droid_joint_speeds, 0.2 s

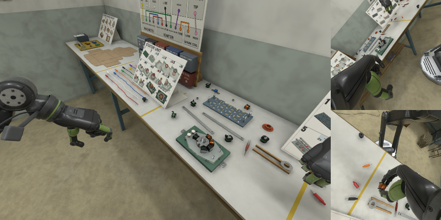R joints 88 82 -88 106 104 -94 -108, 355 -423 945, 26 -27 -93, -62 69 -38, 19, tips 15 28 124, 24 62 125, 6 62 125, -10 43 56, -22 42 51. L joints 31 65 -11 123 100 -86 -25, 360 255 1005, -1 0 -100, -36 93 0, 37, tips 15 -11 114, 15 -83 115, 6 -43 74, -10 -40 66, -21 -39 60. Torso joints 408. Base. Head 6 41. Camera 105 8 1385, 75 7 -66, 10 -100 0

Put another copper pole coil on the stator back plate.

[0.39, -0.56, -0.44, 0.01, 0.20, 0.21, 0.50, 0.95, 0.000, 0.000, 0.000, 0.000, 0.000, 0.000, 0.000, 0.000, 0.000, 0.000, 0.000, 0.000, 0.000, 0.000, 0.000, 0.00, -0.01, 0.01, 0.00, 0.00, -0.01, 0.01, 0.61, 0.000, 0.000, 0.000, 0.000, 0.000, 0.000, 0.000, 0.000, 0.000, 0.000, 0.000, 0.000, 0.000, 0.000, 0.000, -0.002, 0.000, 0.000, 0.00, 0.00, 0.00]
